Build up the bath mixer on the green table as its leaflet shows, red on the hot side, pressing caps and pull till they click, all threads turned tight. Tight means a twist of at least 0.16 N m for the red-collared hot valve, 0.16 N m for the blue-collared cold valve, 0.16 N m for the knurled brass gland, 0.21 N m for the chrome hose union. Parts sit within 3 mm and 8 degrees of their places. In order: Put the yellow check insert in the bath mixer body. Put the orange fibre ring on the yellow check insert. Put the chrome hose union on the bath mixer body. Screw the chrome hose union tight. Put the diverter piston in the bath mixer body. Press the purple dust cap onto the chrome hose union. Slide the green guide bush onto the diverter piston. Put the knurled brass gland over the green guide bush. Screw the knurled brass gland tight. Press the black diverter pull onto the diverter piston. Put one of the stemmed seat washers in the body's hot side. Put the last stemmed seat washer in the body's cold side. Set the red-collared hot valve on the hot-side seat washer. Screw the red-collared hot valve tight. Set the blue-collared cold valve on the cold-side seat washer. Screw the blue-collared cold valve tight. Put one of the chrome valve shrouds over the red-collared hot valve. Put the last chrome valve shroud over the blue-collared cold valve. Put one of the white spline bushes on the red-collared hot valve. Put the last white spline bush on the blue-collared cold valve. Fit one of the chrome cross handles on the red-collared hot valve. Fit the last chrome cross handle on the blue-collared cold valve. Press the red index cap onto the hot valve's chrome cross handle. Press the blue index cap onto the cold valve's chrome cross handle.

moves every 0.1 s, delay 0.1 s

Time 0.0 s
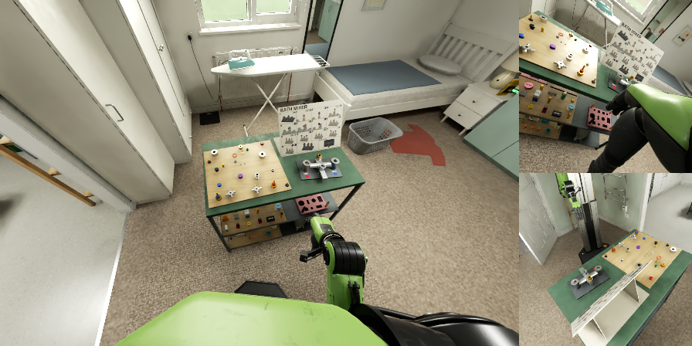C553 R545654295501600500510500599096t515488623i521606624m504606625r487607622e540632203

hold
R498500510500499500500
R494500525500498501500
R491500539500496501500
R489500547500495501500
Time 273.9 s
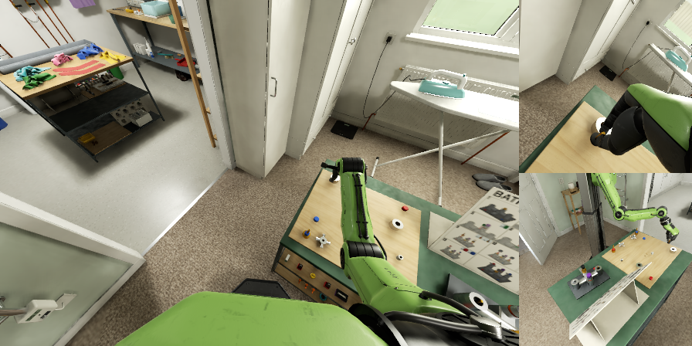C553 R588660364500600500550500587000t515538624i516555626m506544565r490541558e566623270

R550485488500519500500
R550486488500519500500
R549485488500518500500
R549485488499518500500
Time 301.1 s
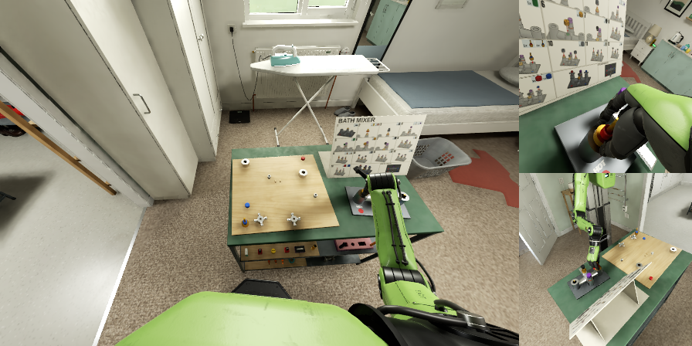C553 R615662345495599511589500546010t506529625i524563626m507544570r490542562e583622254

R500500500499500500500t510515495
Ri498487496
Rt501499499i498503500
R499500499t499496500i499506500
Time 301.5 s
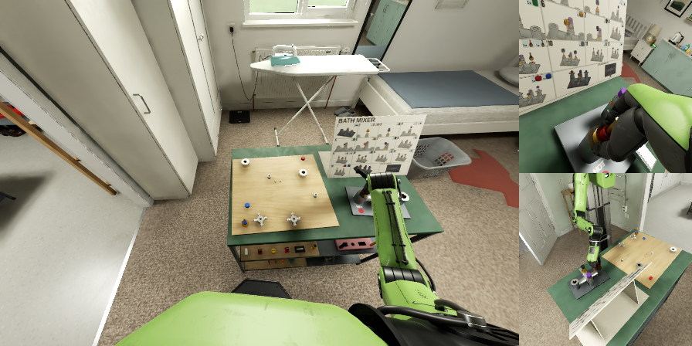C553 R615662345495599511589500546013t516527625i516565626m507544570r490542562e583622254

Rt496497500i501505500
Rt491499500i507502500
Rt486503500i513497500
Rt485507500i515493500
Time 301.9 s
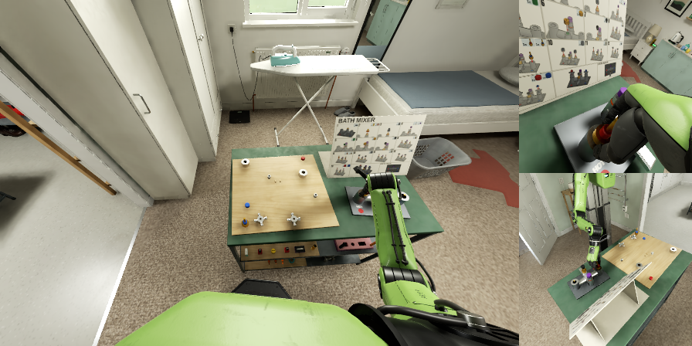C553 R615662344495599511589500546019t512524625i517571626m507544570r490542562e583622254

Rt489509499i510492499
Rt498510500i502490499
Rt507513499i495488497
Rt511514498i492486496
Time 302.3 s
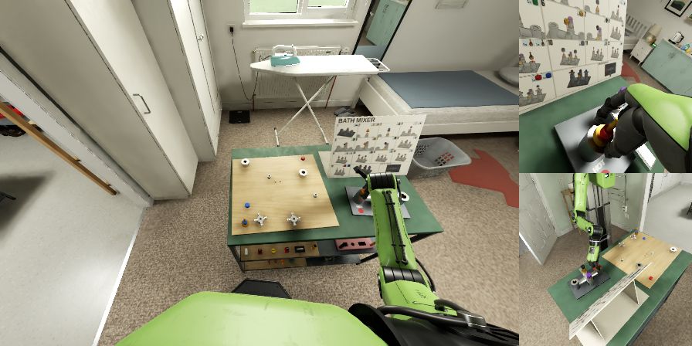C553 R615662344495599511589500546006t497532624i532562625m507544570r490542562e583622254

Rt512509499i493490497
Rt512508499
Rt513508499i494491497
Rt513509498i494490496
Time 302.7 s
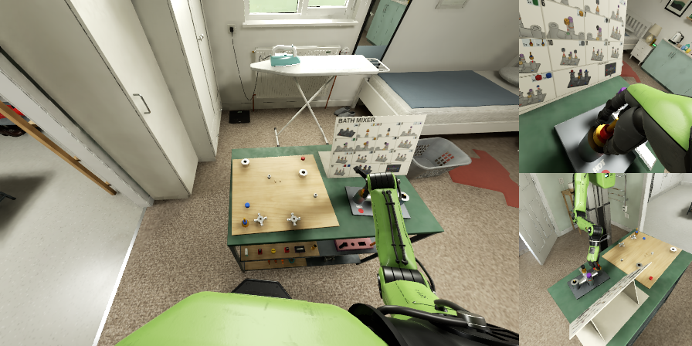C553 R615662344494599511589500546004t501533625i528561626m507544570r490542562e583622254

Rt513510497i493490496
Rt514511496i493489495
Rt514513496i494488496
Ri495487496
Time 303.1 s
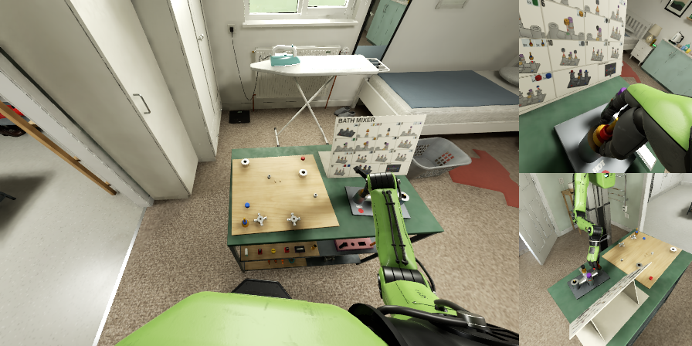C553 R615662345495599511589500546010t506529625i522564626m507544570r490542562e583622254

Rt510515496i497487496
R499500500t503500499i497501499
Rt501497499i499504500
Rt499496499i500505500
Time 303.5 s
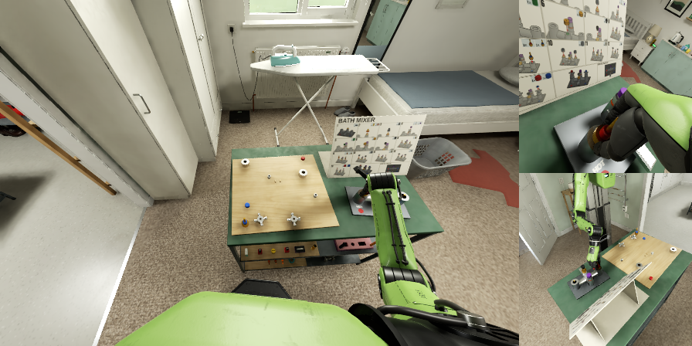C553 R615662344495599511589500546013t515527625i515567626m507544570r490542562e583622254

Rt495498500i505503500
Rt489501500i511499500
Rt485506500i515494500
Rt486508500i513492500
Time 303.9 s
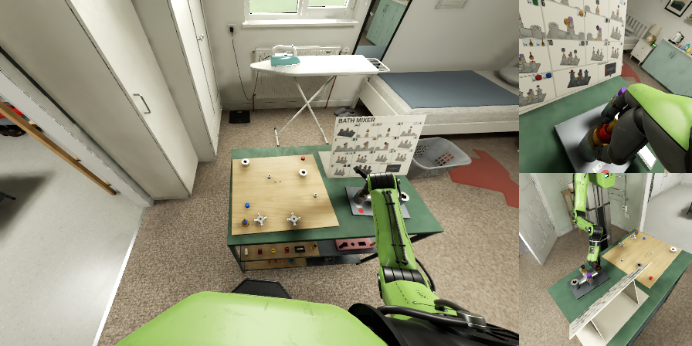C553 R615662345494599511589500546018t510524624i520571626m507544570r490542562e583622254

Rt494509500i505491499
Rt504512499i497489498
Rt511514499i493486497
Rt513509499i494490497
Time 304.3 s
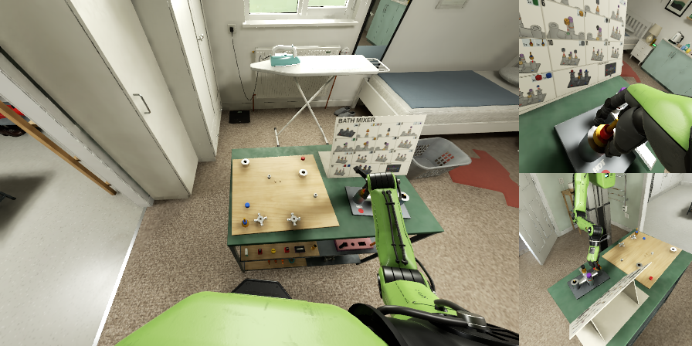C553 R615662345494599511589500546003t498533624i531560625m507544570r490542562e583622255

Ri494491497
Rt513508499
Ri493491496
Rt513510498i493490496
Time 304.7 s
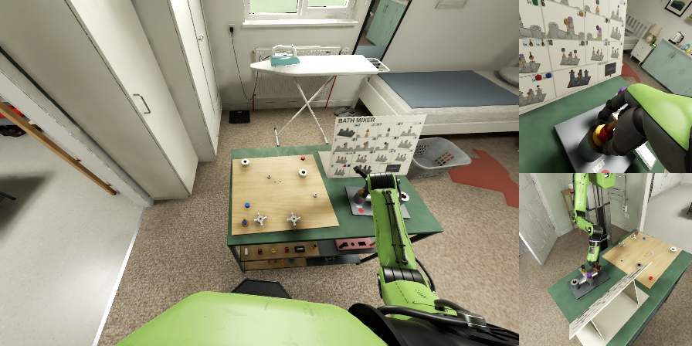C553 R615662345494599511589500546005t502532624i528561626m507544570r490542562e583622255

Rt514511497i493490496
Rt514512496i494489496
Ri495488496
Rt511515495i496487496
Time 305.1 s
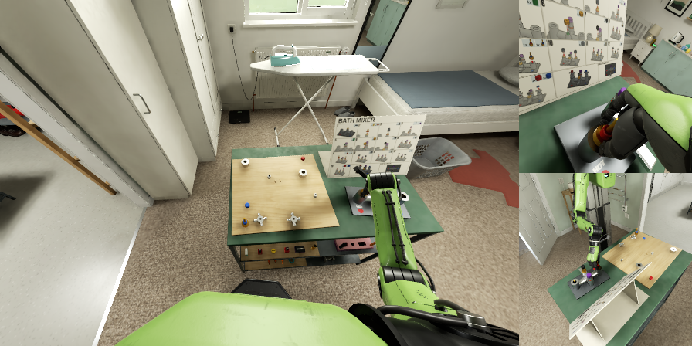C553 R615662345495599511589500546011t508528625i521565626m507544570r490542562e583622254

R499500500t505500499i496501500
Rt503498499i498504500
Rt501496500i499505500
Rt498497500i502503500
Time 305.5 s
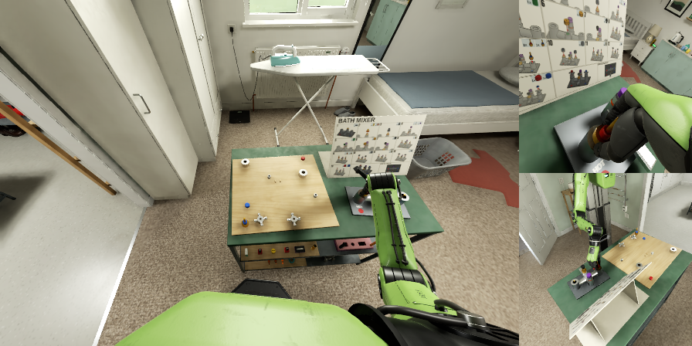C553 R615662344495599511589500546015t515526624i515568626m507544570r490542562e583622254

Rt491499500i508500500
Rt485504500i513496500
Rt484508500i514493500
Rt491509500i509492500
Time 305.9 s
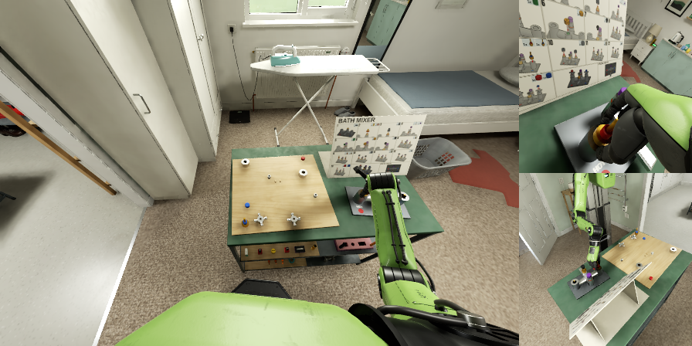C553 R615662344494599511589500546017t506524625i523569626m507544570r490542562e583622254

Rt501511499i501490498
Rt509513499i494487497
Rt511514498i492486496
Rt512509499i494490497
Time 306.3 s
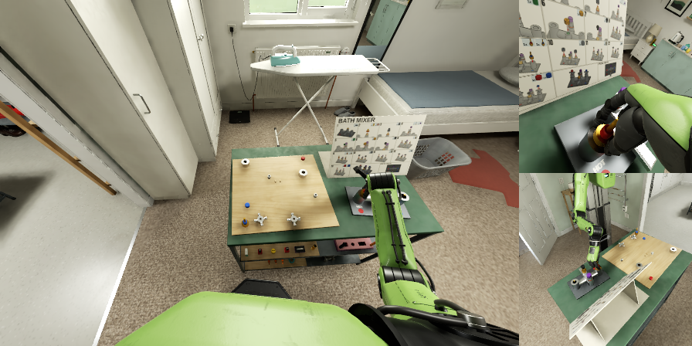C553 R615662344494599511589500546003t499534624i530560625m507544570r490542562e583622254

Rt513508499i494491496
Rt514508499i494491496
Rt513509498i493491496
Rt513511497i493490496
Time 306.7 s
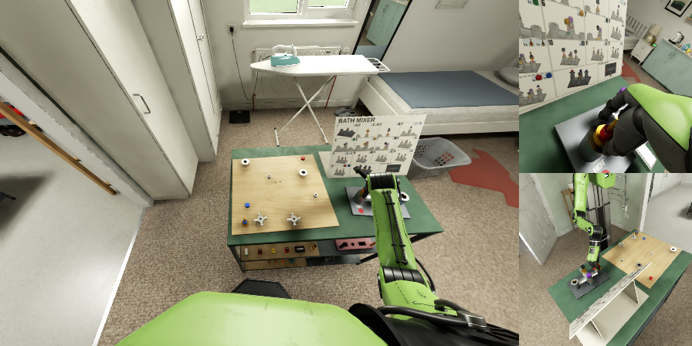C553 R615662345494599511589500546006t502532625i527562626m507544570r490542562e583622254

Rt513512496i493489496
Rt512513496i494488496
Rt511514496i496487496
Ri498487496
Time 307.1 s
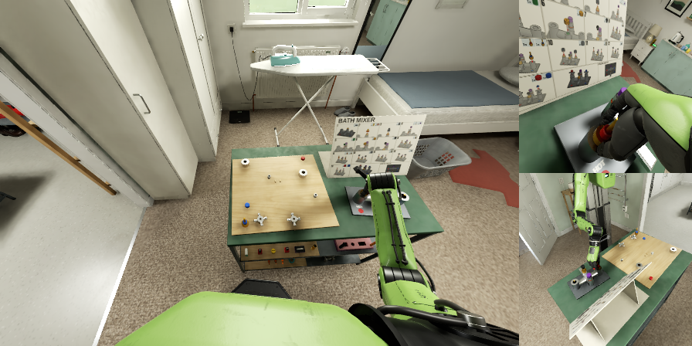C553 R615662344495599511589500546012t510528625i519565626m507544570r490542562e583622254

Rt502499499i498502500
Rt501496499i499505500
Rt499496499i501505500
Rt494498500i506503500
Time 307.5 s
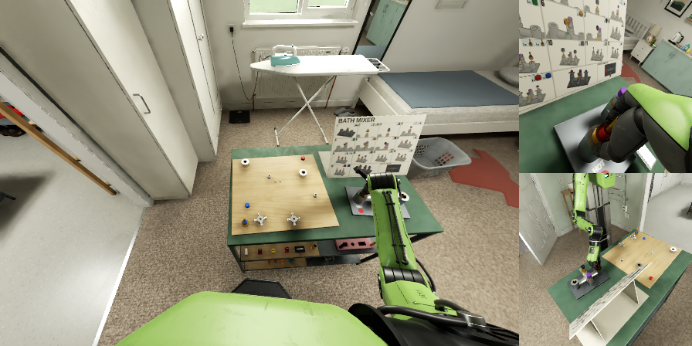C553 R615662344495599511589500546015t515525624i515568626m507544570r490542562e583622254

Rt488502500i512498500
Rt484507500i515494500
Rt488509500i511492500
Rt496510500i503491499
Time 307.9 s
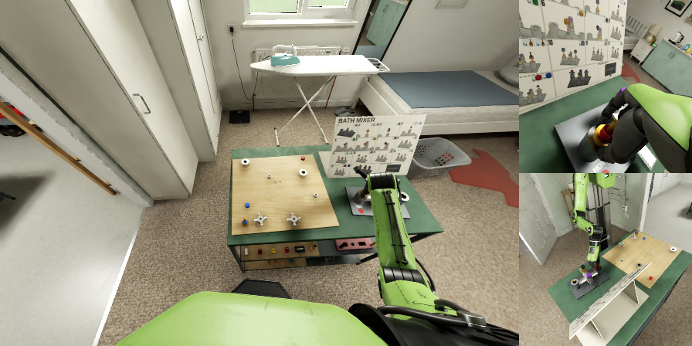C553 R615662344494599511589500546016t503525624i527568626m507544570r490542562e583622254

Rt506512499i496488497
Rt511514498i493486496
Rt513509499i494490497
hold
